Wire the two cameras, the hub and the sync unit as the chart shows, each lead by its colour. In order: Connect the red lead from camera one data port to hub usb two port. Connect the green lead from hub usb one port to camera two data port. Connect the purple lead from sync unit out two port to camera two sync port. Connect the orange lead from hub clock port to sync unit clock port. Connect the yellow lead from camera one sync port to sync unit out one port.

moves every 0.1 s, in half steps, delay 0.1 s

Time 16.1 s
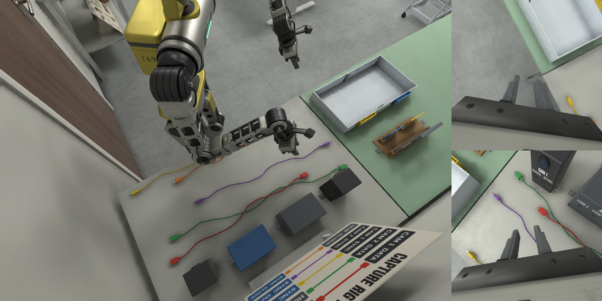C567 R561700337549587492485500401030e473690333 L576700444549587493485500401030e532617508

R497500496 L500498498 B504500505
B500500493
B500500483
B502500473
R500500498 L502502498 B504500463
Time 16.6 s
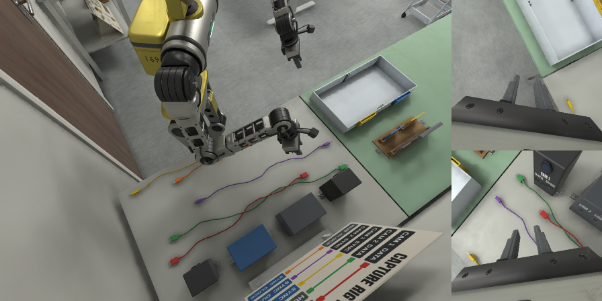C567 R564700336550587492485500401030e477690332 L579700443549587493485500401030e534617508

B504500453
B505499445
L500500498500502500500 B505499437
B505500431
B505500426
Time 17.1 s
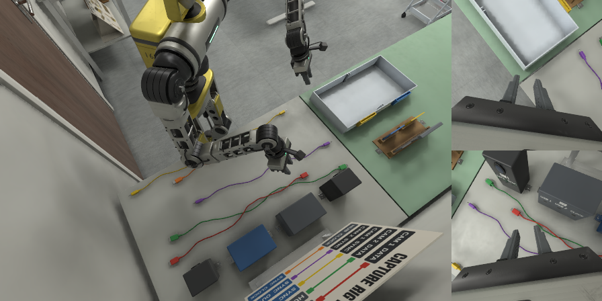C567 R552700318547587484468500405030e465690329 L586700420547587484468500405030e554617492

L500498500 B506500423
R499500498 B506499421
B506499420
B506500420
B506500422
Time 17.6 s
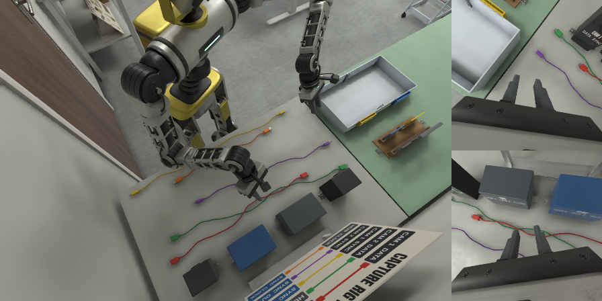C567 R522700292540587470440500420030e445690330 L587700378540587470439500421030e577617460

B506500426
B505499431
B505499436
B504500444
B503500452
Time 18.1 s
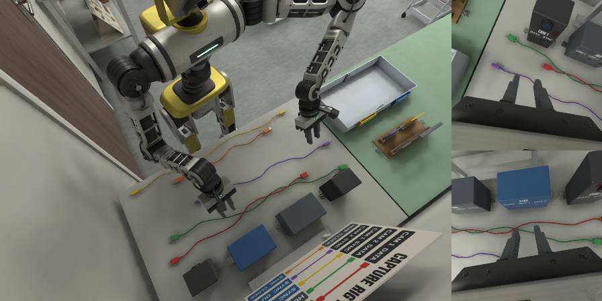C567 R493700278531587461421500439030e428690335 L578700344530587460421500439030e590617425

R502500501 L500500503 B503500462
R502500501 L501500503 B502500471
B501500482
B501500492
R502500501 L501500503500498500500
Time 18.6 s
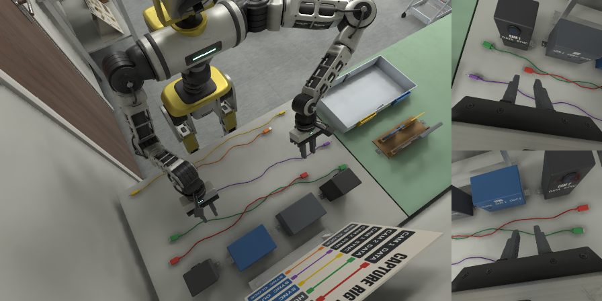C567 R480700275526587457415500448030e420690340 L571700331526587457414500449030e593617407

L502500501
hold
hold
hold
hold
Re476492478
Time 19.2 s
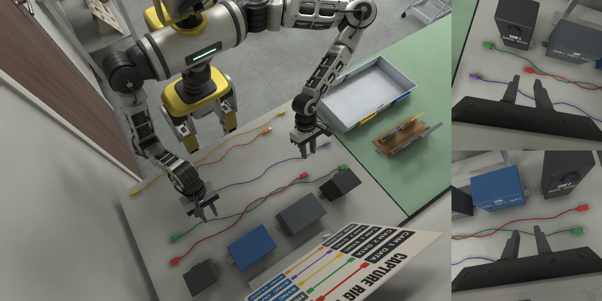C567 R480700275526587457415500448030e421690339 L572700331526587458415500448030e593617407

Re450480456
Re440470445
Re442464445
Re447458445
Re453454446
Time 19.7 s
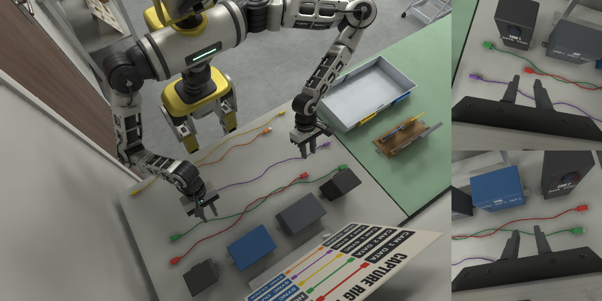C567 R480700275526587457415500448030e409685329 L572700331526587457415500448030e593617407

R500500500e457450447
Re464448448
Re469446451
Re474446454
Re482460468
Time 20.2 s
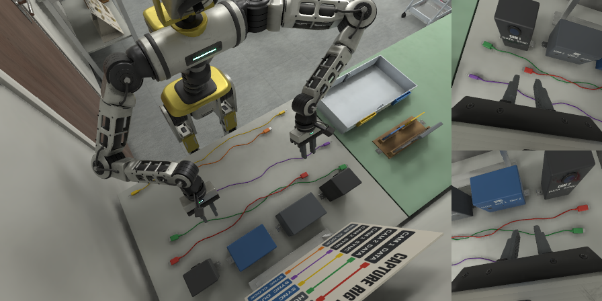C567 R480700275526587457414500448030e399671315 L572700331526587457415500448030e593617407

hold
hold
hold
hold
R488504488500506500505 L498510492500492500505
R477508477500512500500 L499518483500484500500
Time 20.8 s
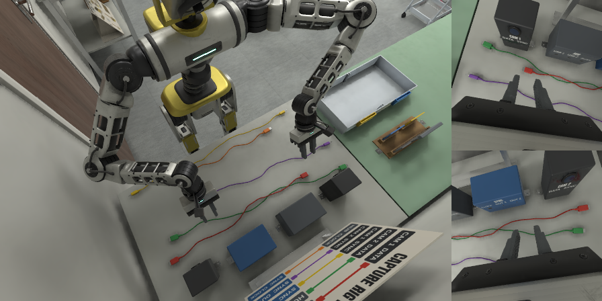C567 R480700275526587457415500448030e396666311 L572700331526587457415500448030e593617407

R470510468500522500500 L499520483500476500500
R471510471500528500500 L501516487500468500500
R471510474500530500500 L502512489500464500500
R471510471500532500500 L501512491500464500500
R471510471500532500500 L501512491500464500500e483512457
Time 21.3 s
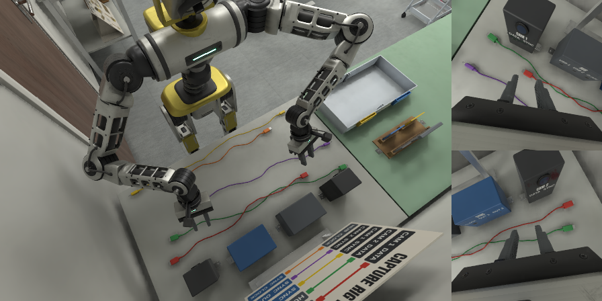C567 R472702267516587452405500469035e395667312 L572704327536587466432500426035e591622397

R471510474500532500500 L501514491500464500500
R471510474500532500500 L499514490500464500500
R471510474500532500500 L499514490500464500500
R471508474499530502500 L499512490500464500500
R471508474499530502500 L501512491501464498500
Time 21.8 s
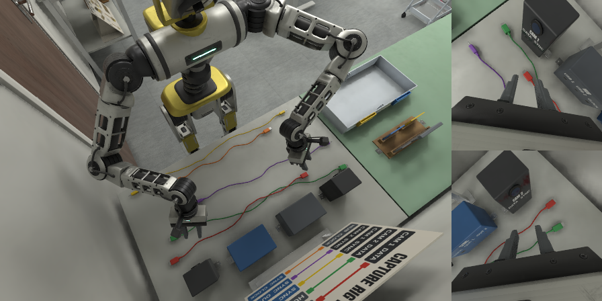C567 R464705260501587450400500499035e397668313 L572708325546587481461500408035e586626387

R471508474500532500500 L500514493500464500500e480512467
R471510474500532500500 L498514492500464500500
R471510474500530500500 L498512492500464500500
R471510474500530500500 L498514492500464500500
R470512475500532500500 L500514493498464499500
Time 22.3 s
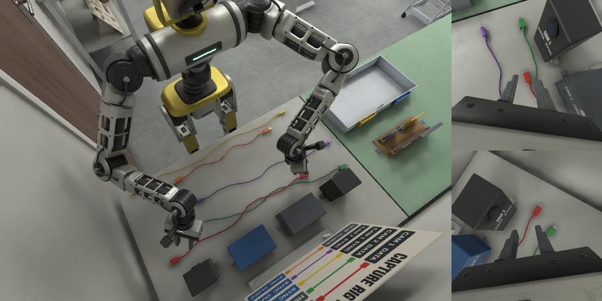C567 R457708252486587452404500528035e401670312 L572712322549587497494500400035e581631378

R472514476500532500500e515500495 L497514493500464500500
R474516477500532500500e516500493 L497514493500466500500
R475520480500530500500 L498516492500466500500
R478524482500530500500 L497516493500464500500
R481526484499532502500 L496514495501464498500
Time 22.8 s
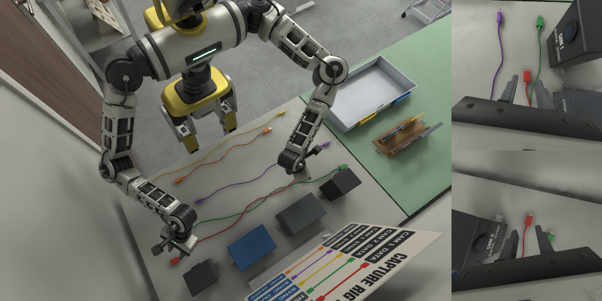C567 R449712246473587459416500554035e405671311 L571716320548587514528500404035e574636372

R486532489499532502500 L497516493499464497500
R489536496500528500500 L496518495500466500500
R494532499500518500500 L498520496500478500500
R498526499 L499522497
R500516500 L499516497e493502496
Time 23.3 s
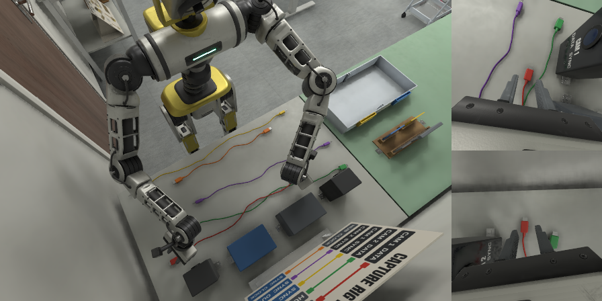C567 R446721244463587466431499573035e412673311 L570721319543586527553501415035e567642367

R500506500
L501500498
hold
hold
R499510490498498499503 L511512502499504502496
R495522481498496499500 L519522504499506502500
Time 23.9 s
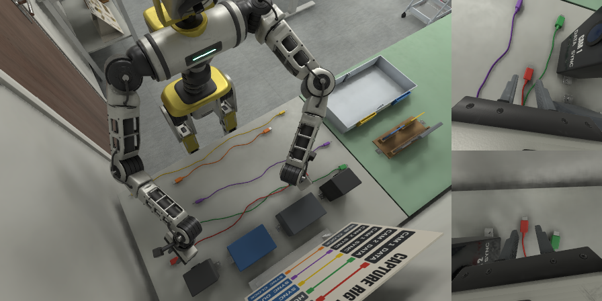C567 R446722244464587466431500572035e413674311 L570722319543586526552500414035e566643366

R492528481500496500500 L522530506500506500500
R492528486 L518528506498506499500
R492522490 L511522504
R494514494 L507514504
L503508502
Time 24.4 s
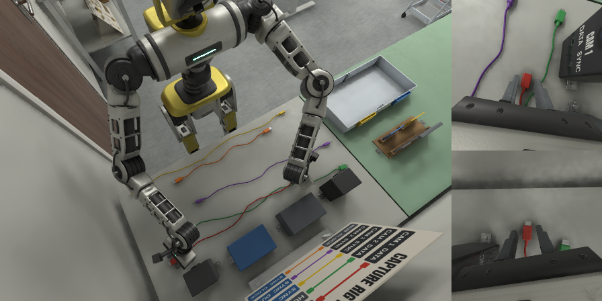C567 R445729240464586465429500571038e414674311 L575729320544587524548500412031e567646368

R500502500
hold
R500500500500498500462 L500498500500500500469
hold
hold
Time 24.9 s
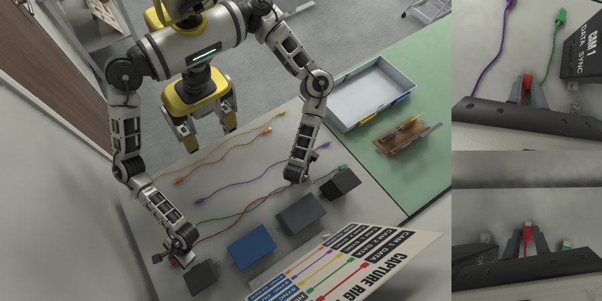C567 R444729240465586464429500570018e414674311 L575729321544587523548500412018e567646368

R500502500
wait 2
R496478507500498500500 L498484503500504500500
R495452516500494500500 L497468505500508500500
R507432527500484500500e458488500 L497464505500518500500
R526430541500476500500e462488501 L500470504502528501500
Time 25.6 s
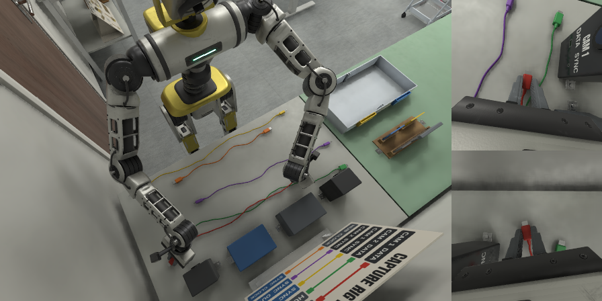C567 R444724241466586463427500569018e411673312 L575726321544587522545499411018e569644370

R552448550500472500500 L502474504502534501500
R572472555502470501500 L502476504500534500500e526468518
R584490555502470501500 L503478507500534500500
R588496552500472500500 L508478507500532500500
R589500553500472500500 L511478509500532500500
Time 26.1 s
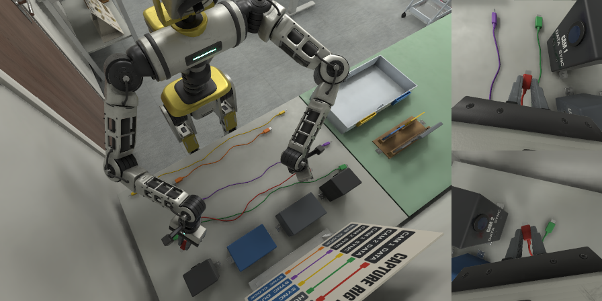C567 R458713254476587456412500548018e409674313 L575719322549587508517500401018e577636374

R589500553500470500500 L510480511500534500500
R589500553501470498500e540508503 L512484512500534500500
R588500552501472498500e543506502 L515490514500532500500
R589500553501472498500e546508504 L518492513500532500500
R589500553500470500500 L517494515502534501500
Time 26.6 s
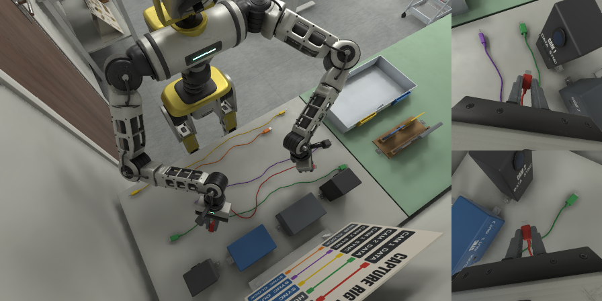C567 R482713269489587451403500523018e420677314 L578714325549587492486499401018e584631383

R588500552498470499500 L518496513500534500500
R588500552500472500500 L520498514500534500500
R588500555500472500500 L520502514500534500500
R588500555501470498500 L519502511500532500500e515484537
R588500555501470498500 L520502510500532500500e513484536
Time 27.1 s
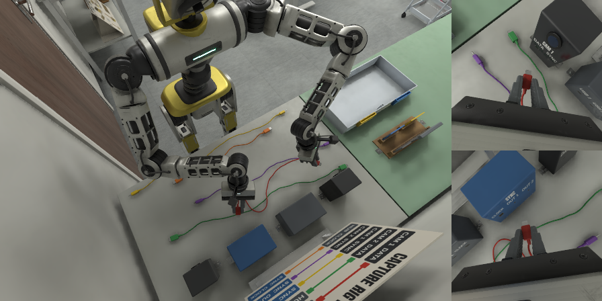C567 R504713282501587450400500499018e435679317 L582713329545587479458500409018e589628395

R588500555500472500500 L521504508500534500500e512486538
R588500555500472500500 L522508506500534500500e511492539
R588500555501470498500 L520510505499534502500e509504540
R589502553501470498500 L519512500500534500500e506510536
R590506544498470499500 L520512493500532500500
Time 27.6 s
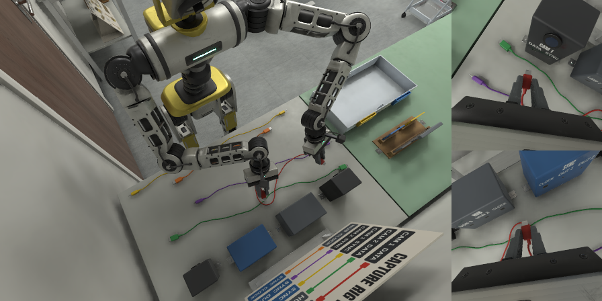C567 R530713298516587453405500469018e450677321 L589715331535587465430499429018e592625405

R588522520500472500500 L521516485500530500500
R579536496501476498500 L520522479500528500500
R552532482501486498500 L514522476e497518493
R524522479 L511518481500504500500e496522488
R506510485 L504508489e498512496
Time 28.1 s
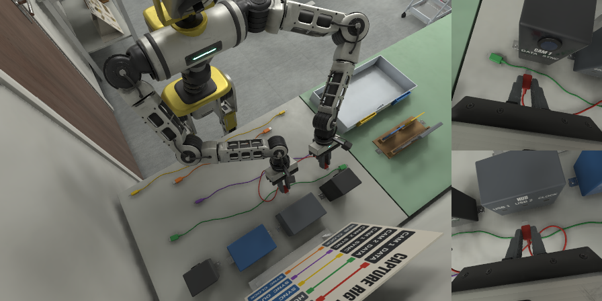C567 R550718303525587457414500449018e465671326 L593719327526587457414500448018e592628406

Le499502497
L500500500
hold
hold
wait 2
R501502482 L515500490500502500500
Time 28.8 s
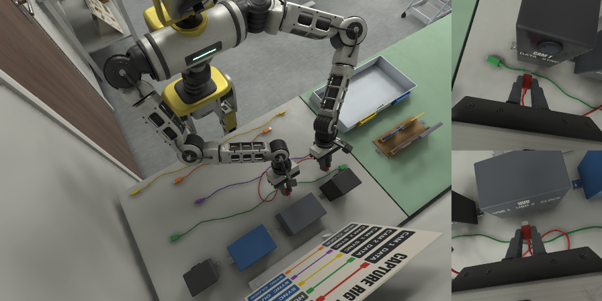C567 R552720301526586457414501449018e466671326 L594721325525587457414500448018e592629405

R502504466502502501500 L527500481502502501500
R505502468 L525500482
R510500480 L514500485
R508498486 L507500488
R507500488 L507500488
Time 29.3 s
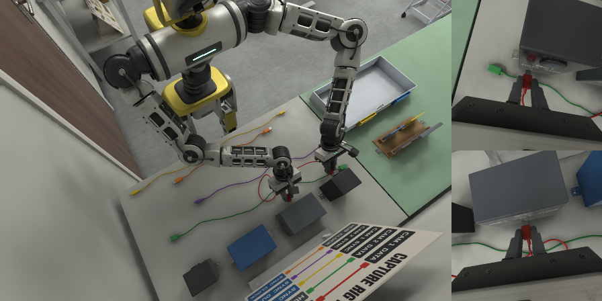C567 R553721295525587458414501449018e468668325 L599721322525587458414500449018e591629402

R508500486 L506500485
R509498485 L510500483
R509498485 L509500485
hold
hold
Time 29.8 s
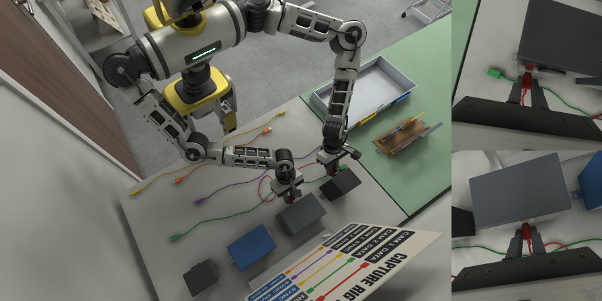C567 R554721293524588459414500450018e470666325 L600721320524588459414500449018e591629400

R510498483 L510500483
R513500478 L514500476
R513500478
hold
hold
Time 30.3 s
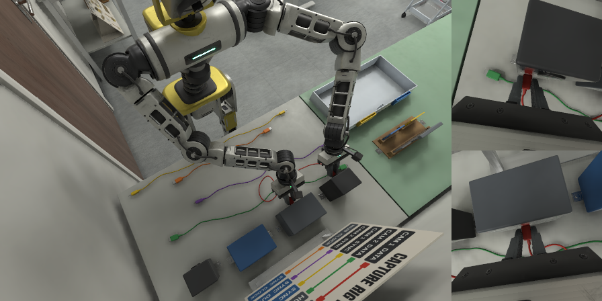C567 R555721292524588459414500450018e471665325 L600721319524588459414500449018e590629398

R504500493 L504500493
R499500502e488506493 L499500502
R496498502 L498500503
hold
hold
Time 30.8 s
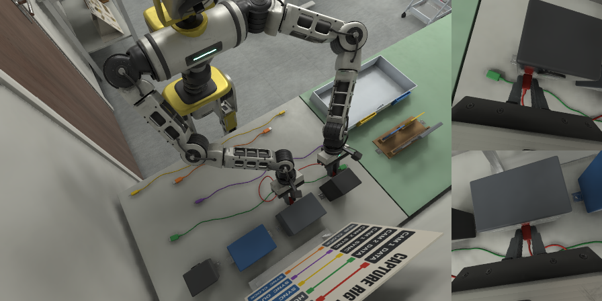C567 R555721292526587458414501449018e469666324 L600721319525587458414500449018e591629400

R498498499499500502512 L500500500500500500512
R500496500 L499496502
R495480509 L495480509
R487462522 L488462521
R476448537 L478446536e513464548
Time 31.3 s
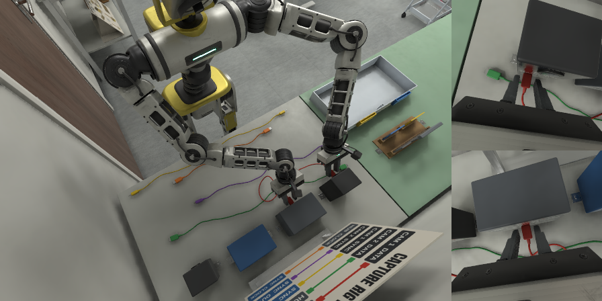C567 R554719293525587458414500449030e469666324 L600719320525587458414500449030e591628401

R470442547 L471440548e513462559
R471448548 L471446548e510468557
R475458541 L475460541
R486478524 L487478522
R495494509 L496494507
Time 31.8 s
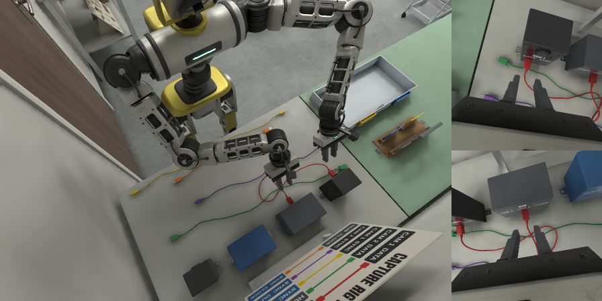C567 R548705304526587457414500449030e463670322 L593706331525587457414500449030e594621415

hold
hold
hold
hold
L500500500e500508504
Le500518512
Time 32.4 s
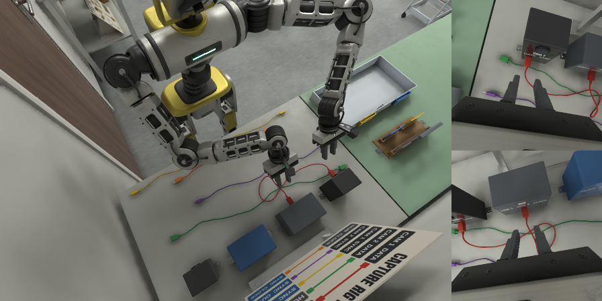C567 R547705305525587458414500449030e462670322 L593705332525587458414500449030e594620416

Le500526516
Le499530518
Le497532517
Le497530517
Le496530514
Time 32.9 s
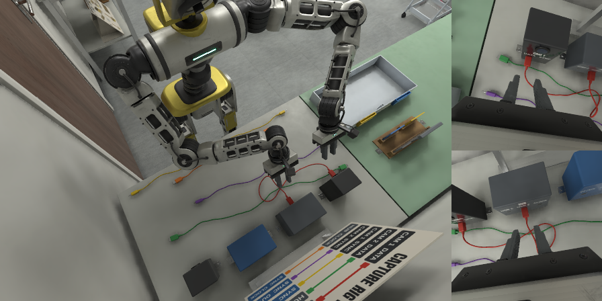C567 R547704305525587458414500449030e463670322 L593705332525587458414500449030e594627419

Le496526514
hold
hold
hold
B497500497
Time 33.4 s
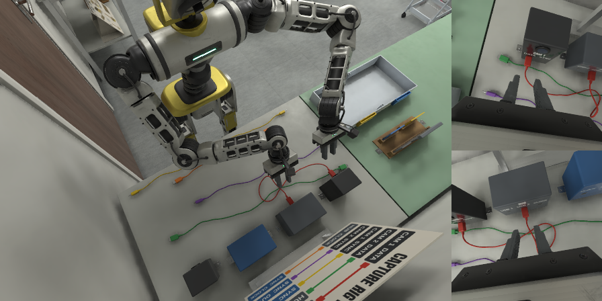C567 R547705305525587458414500449030e463670322 L593705332525587458414500449030e593632422

B486500486
B471501472
R496496502 L495496501 B462501462
B463501463
L501500498500502500500 B476501476
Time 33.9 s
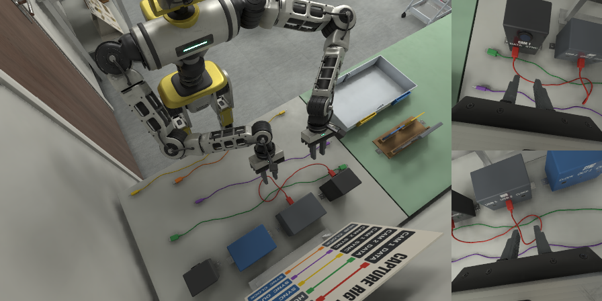C567 R532704309521587455410500457030e452670331 L580704332521587455410500457030e589632421

hold
R505504498 L505504498
hold
hold
hold
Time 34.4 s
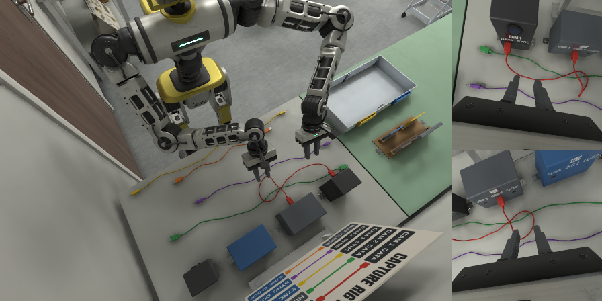C567 R528705310520587455409500459030e446670337 L577705332519587455408500460030e587632421

hold
R480502486500506500505 L515504496497494501470
R458502472500514500500 L529506494492486503500
R444506464500524500500 L534506493487476505500
R440506462500532500500 L531504494485470504500
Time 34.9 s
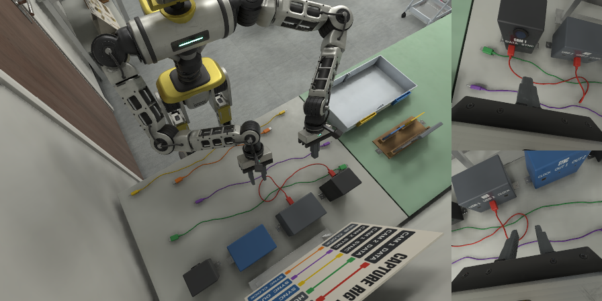C567 R524705308518587454407500464035e443671336 L580705331521586454410498456000e587632422

R437506460500534500500 L528504495482466505500
R438504459500534500500 L528504495482466505500
R438506459499536502500 L528504495482466505500
R437506460499536502500e475502491 L528504495482466505500
R437504460500534500500e474500488 L528506495482466505500
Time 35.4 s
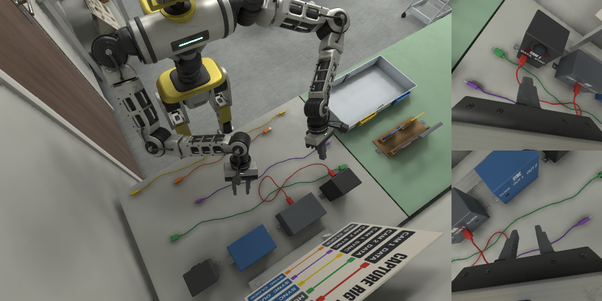C567 R505706296501587451400500497035e436674335 L588707330533579448430483430000e586636423

R437502460500534500500 L528504495482468505500
R436504462499534502500 L528504495482468505500
R438506463499534502500 L529504498482466505500
R439506461500534500500 L528504497482466505500
R438506463500534500500 L528504497482468505500
